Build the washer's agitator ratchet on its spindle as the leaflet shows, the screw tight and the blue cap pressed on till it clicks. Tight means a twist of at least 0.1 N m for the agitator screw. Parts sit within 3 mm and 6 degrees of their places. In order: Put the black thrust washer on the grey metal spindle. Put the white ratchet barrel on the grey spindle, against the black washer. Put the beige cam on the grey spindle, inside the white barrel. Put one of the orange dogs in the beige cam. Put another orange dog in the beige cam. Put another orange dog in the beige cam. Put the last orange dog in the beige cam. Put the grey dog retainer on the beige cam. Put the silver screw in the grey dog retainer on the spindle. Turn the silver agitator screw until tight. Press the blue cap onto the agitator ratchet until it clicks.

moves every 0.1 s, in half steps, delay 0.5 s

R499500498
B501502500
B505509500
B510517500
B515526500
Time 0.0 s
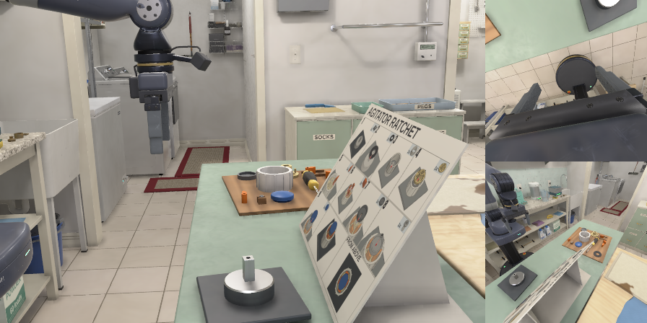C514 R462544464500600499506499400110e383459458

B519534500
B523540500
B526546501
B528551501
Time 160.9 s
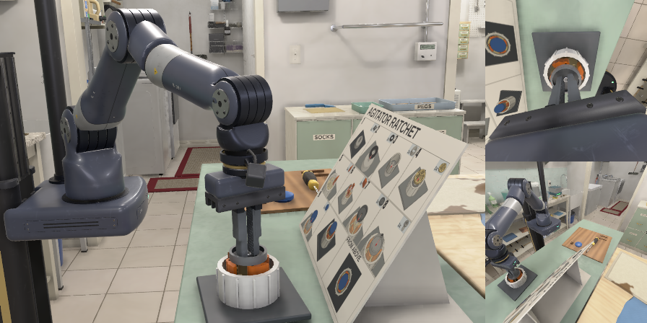C514 R499579423500600501410501456009e450496486

R499500502500528500500
R498500501500528500500
R498500501500528500500
R498500501500528500500
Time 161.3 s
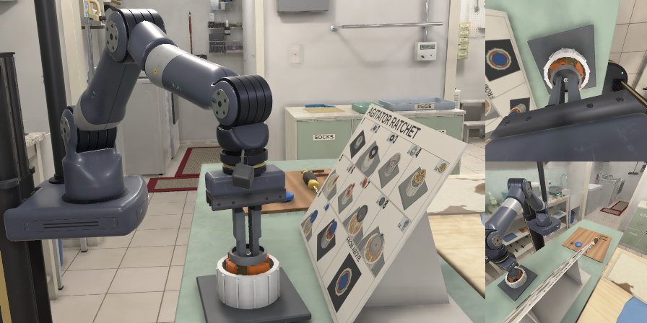C514 R500579422500600501403501475009e450496486

R499500502500528500500
R499500502500528500500
R499500502500528500500
R499500502500528500500
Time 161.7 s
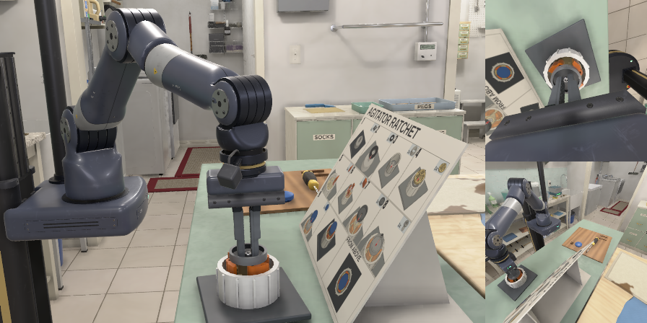C514 R500579423500600501400501496010e450496486

R499500502500528500500
R499500502500526500500
R498500501500528500500
R499500502502528499500
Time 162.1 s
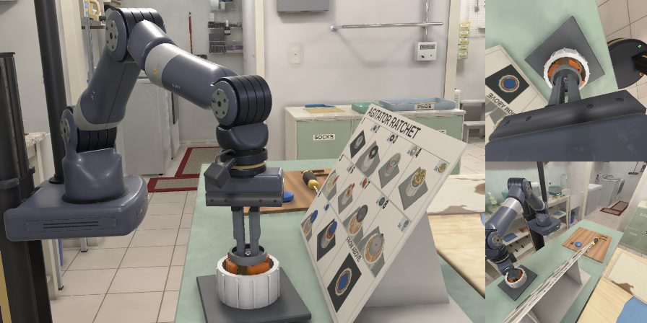C514 R500579422501600500401501517009e450496487

R499500502502528499500
R499500502501528502500
R499500502501528502500
R499500502500528500500
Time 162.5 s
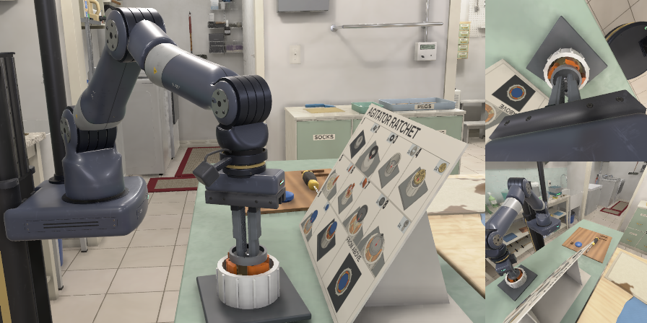C514 R500579423501600500407501537009e450495487

R499500502500528500500
R496500501500516500500
hold
hold
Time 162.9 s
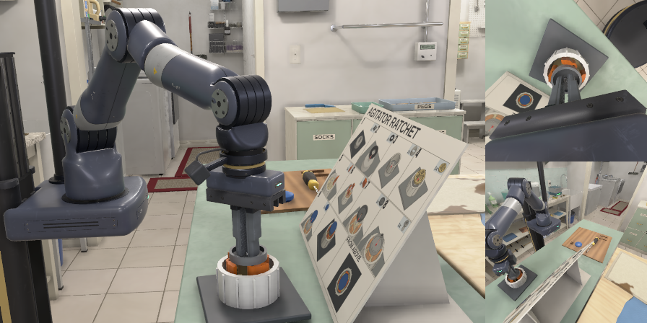C514 R500579422500600500417500555009e450496487

R499498502
hold
hold
hold
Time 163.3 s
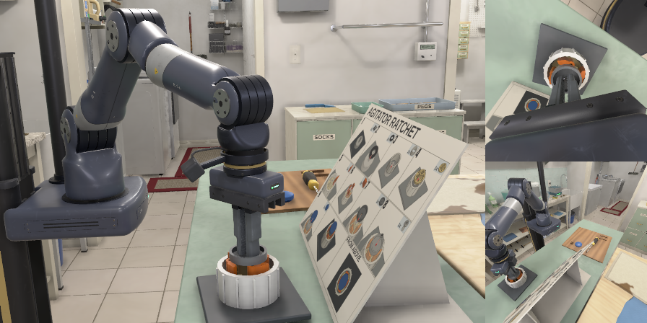C514 R500579423500600500427500569009e450496487

hold
hold
hold
hold
R499498502500500500514
R499498502500500500508
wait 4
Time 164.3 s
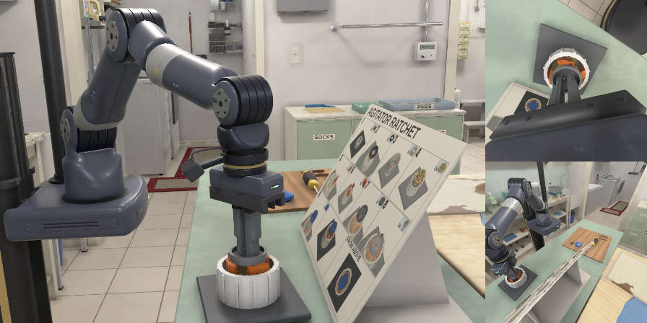C514 R500579423500600500428500569009e450496487

R498480501
R497460503500500500503
R502438520499494498500
R507432544499488498506
R513452578500478500500
R521482604501468502506
R523496620498464501500
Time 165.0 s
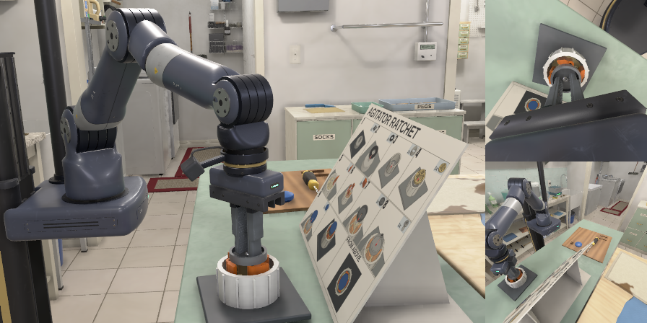C514 R500577423500600500428500569017e450495487

R523498620500466500507
R522498617500466500500
R522498617500466500506
R523498618502466499500
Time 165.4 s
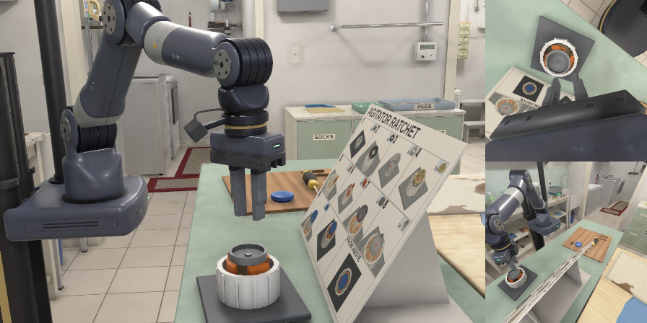C514 R501565432501600500421501562026e448486495

R523500618502464499506
R523500618500464500500
R522498617500466500506
R522498615502466499500
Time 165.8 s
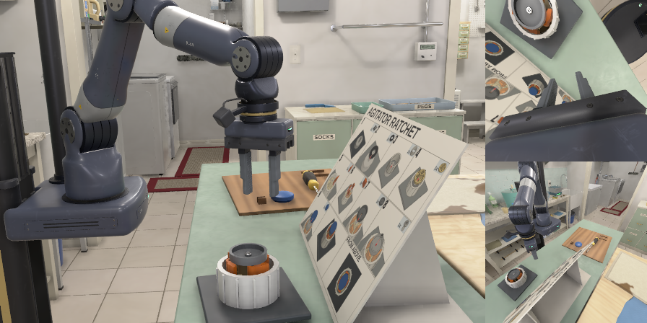C514 R507565458500600499408501538039e447476510

R523500618502466499507
R522500617500466500500
R522500617500464500506
R522500617502464499500
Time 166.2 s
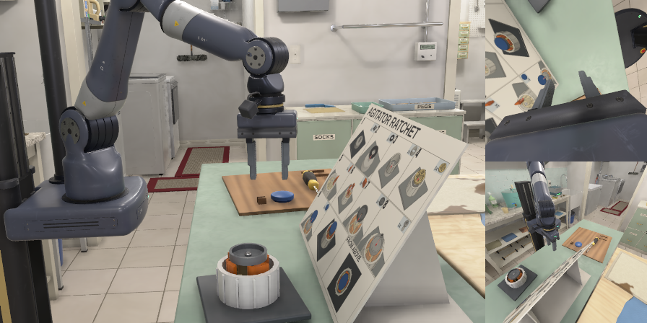C514 R512565484500600499401500512051e446470522

R523504614502466499504
R519522599502472499500
R514546575502478499500
R508566539502488499500
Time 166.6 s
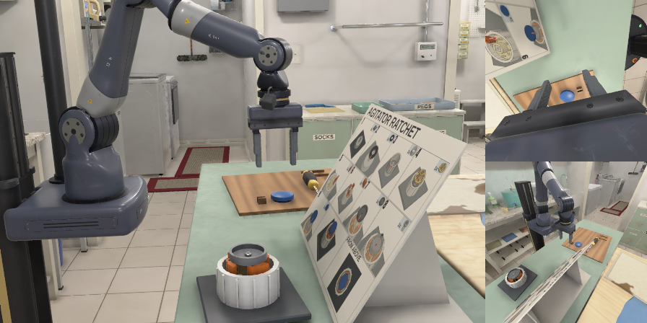C514 R517565510500600499401500486064e446467533

R502574514500496500500
R498564501
R498546499
R498524499502500499500
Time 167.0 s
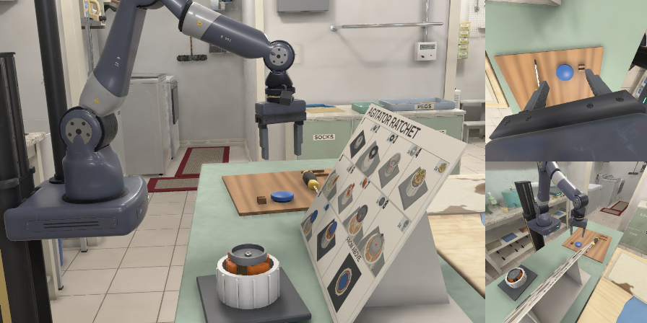C514 R522567534501600499408500461074e448468542

hold
hold
hold
hold
